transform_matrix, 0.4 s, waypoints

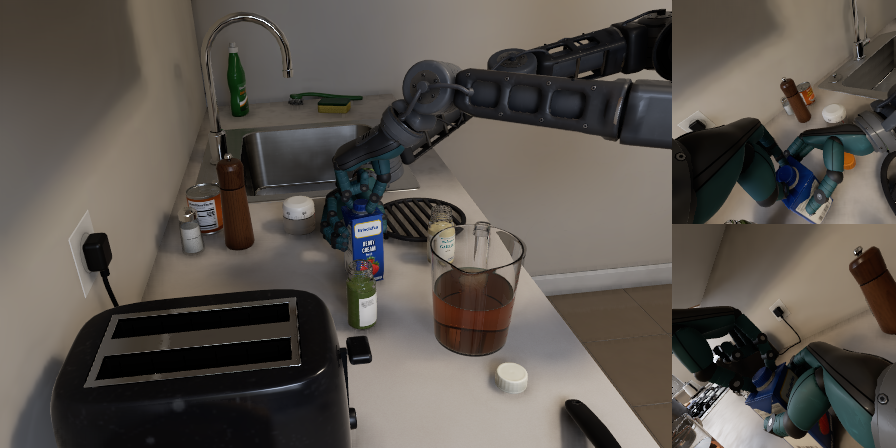R 736 121 86, -15 95 -28, 99 17 3, 47, tips 19 12 124, 22 74 125, 4 74 126, -12 74 123. L 735 118 135, 2 -9 -100, -97 25 -4, 8, tips 4 -30 122, 16 -61 125, 7 -44 63, -10 -37 58. Camera 841 946 525, -7 -89 -45, -99 10 -5
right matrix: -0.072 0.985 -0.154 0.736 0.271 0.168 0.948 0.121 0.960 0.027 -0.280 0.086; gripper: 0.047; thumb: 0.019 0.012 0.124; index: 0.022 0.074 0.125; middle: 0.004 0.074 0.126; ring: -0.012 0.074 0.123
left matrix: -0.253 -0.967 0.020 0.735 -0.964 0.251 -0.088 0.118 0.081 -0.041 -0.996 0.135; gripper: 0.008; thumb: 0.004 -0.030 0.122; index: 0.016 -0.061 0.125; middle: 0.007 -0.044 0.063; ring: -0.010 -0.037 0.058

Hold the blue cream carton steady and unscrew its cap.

right matrix: -0.066 0.986 -0.153 0.734 0.278 0.165 0.946 0.121 0.958 0.020 -0.285 0.080; gripper: 0.032; thumb: 0.018 0.050 0.114; index: 0.020 0.052 0.119; middle: 0.004 0.063 0.123; ring: -0.012 0.068 0.122
left matrix: -0.042 -0.998 0.039 0.734 -0.996 0.039 -0.084 0.116 0.082 -0.042 -0.996 0.134; gripper: 0.000; thumb: 0.019 -0.062 0.109; index: 0.022 -0.028 0.107
